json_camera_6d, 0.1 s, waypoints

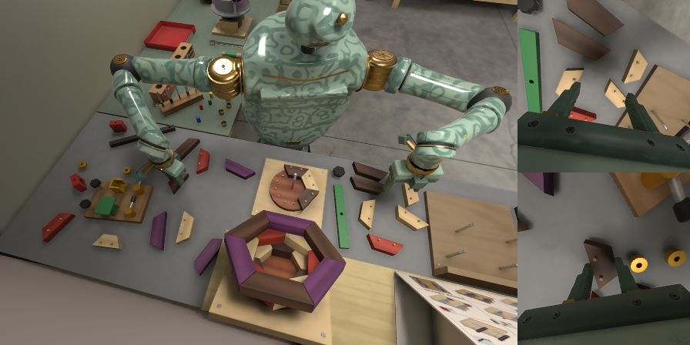R -292 23 868, 0 50 87, -87 -43 25, 36. L 430 45 742, 12 51 85, 99 -1 -13, 74. Base. Camera 790, -1 -50 -87
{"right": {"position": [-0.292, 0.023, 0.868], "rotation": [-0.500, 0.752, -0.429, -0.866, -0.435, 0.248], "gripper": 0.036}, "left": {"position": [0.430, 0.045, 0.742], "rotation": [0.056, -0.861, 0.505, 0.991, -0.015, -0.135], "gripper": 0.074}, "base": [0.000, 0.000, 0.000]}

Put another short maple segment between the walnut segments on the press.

{"right": {"position": [-0.293, 0.021, 0.864], "rotation": [-0.504, 0.750, -0.429, -0.864, -0.437, 0.252], "gripper": 0.000}, "left": {"position": [0.470, 0.056, 0.782], "rotation": [0.044, -0.863, 0.504, 0.992, -0.021, -0.122], "gripper": 0.074}, "base": [0.000, 0.000, 0.001]}
